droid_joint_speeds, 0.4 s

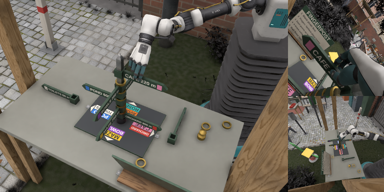R joints 37 66 76 58 -69 -14, 505 -669 363, 17 -18 -97, 98 -6 18, 4, tips 20 45 122, 22 66 125, 3 62 128, -10 40 66, -21 39 60. Torso joints 344. Base. Camera 1386 -584 1187, -68 -4 -73, -11 99 4

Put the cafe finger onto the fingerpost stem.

[-0.29, 0.02, 0.09, -0.06, 0.23, 0.07, 1.00, 0.000, 0.000, 0.000, 0.000, 0.000, 0.000, 0.000, 0.000, 0.000, 0.000, 0.000, 0.000, 0.000, 0.000, 0.000, 0.000, 0.000, 0.000, 0.000]
